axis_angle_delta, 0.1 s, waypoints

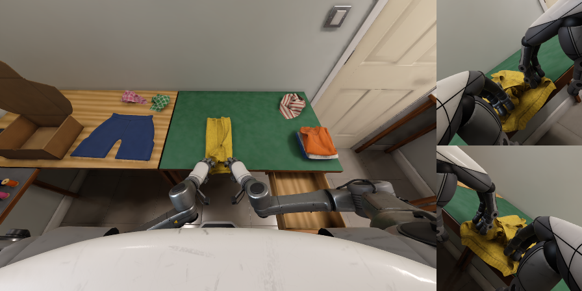R 424 -57 812, 32 21 -92, 87 31 37, 50, tips 13 18 134, 25 84 135, 6 84 135, -11 84 131. L 422 43 811, 33 -20 -92, -88 30 -37, 50, tips 13 -18 134, 25 -84 135, 6 -84 136, -11 -84 131. Base. Head 0 56. Camera 124 0 1497, 56 0 -83, 0 -100 0

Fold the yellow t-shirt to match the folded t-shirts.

right position: 0.0 0.0 -0.5; rotation: 0.42 -0.90 -0.15 7.8; thumb: 0.0 0.1 0.0; index: 0.0 -0.1 0.0; middle: 0.0 0.1 0.0; ring: 0.0 -0.1 0.0
left position: 0.1 -0.2 -0.6; rotation: -0.44 -0.89 0.13 8.1; gripper: 5.0; thumb: 0.0 -0.1 0.0; index: 0.0 0.0 0.0; middle: 0.0 -0.1 0.0; ring: 0.0 0.1 0.0
base: 0.1 0.0 0.0
head: 0.2 -0.1
